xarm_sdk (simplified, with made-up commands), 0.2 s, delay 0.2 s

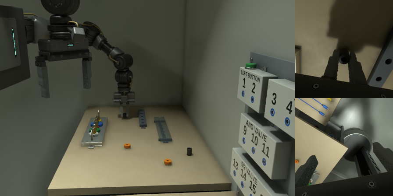R 419 -222 356, 0 0 -100, -59 -80 0, 110. L 453 538 29, 0 0 -100, 99 12 0, 19. Base. Camera 654 -881 517, -5 96 -27, 100 6 0
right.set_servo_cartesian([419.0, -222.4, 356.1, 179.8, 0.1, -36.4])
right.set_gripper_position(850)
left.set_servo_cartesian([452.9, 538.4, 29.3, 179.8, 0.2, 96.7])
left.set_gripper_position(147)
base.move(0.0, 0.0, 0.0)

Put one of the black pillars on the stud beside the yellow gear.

right.set_servo_cartesian([418.7, -222.6, 356.2, 179.8, 0.0, -36.4])
left.set_servo_cartesian([401.2, 519.0, 77.0, 179.8, 0.2, 96.7])
left.set_gripper_position(0)
